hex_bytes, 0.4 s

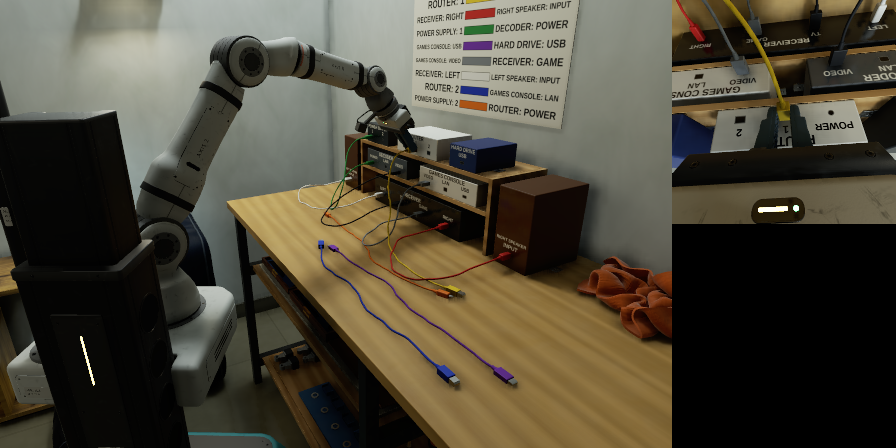R 201 266 1287, 53 81 25, -44 0 90, 14. Base. Camera 491, -1 36 93, 100 3 0

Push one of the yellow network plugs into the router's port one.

7F27FF80B80880D7EFBD1800800800
